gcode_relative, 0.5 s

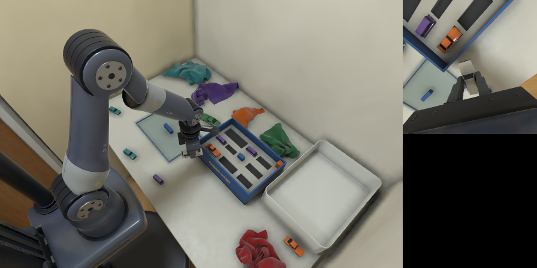R 431 11 925, 0 0 -100, -46 -89 0, 29. Base. Camera 150 -399 1690, 38 47 -80, 78 -63 -1

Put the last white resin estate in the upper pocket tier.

G91 G1 X59.3 Y-66.2 Z14.3 A-0.2 B0.2 C-39.4 S0.3
